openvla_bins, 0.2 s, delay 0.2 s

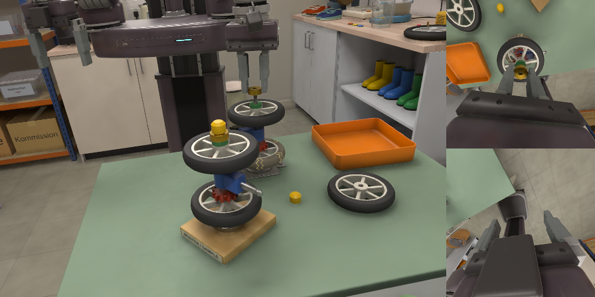R -354 -196 755, 9 89 45, -99 2 16, 94. L 64 -127 683, 8 89 44, -97 -2 23, 28. Camera 394, -9 -89 -45

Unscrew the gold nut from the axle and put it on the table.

128 128 128 128 128 128 255 100 136 122 131 155 141 28
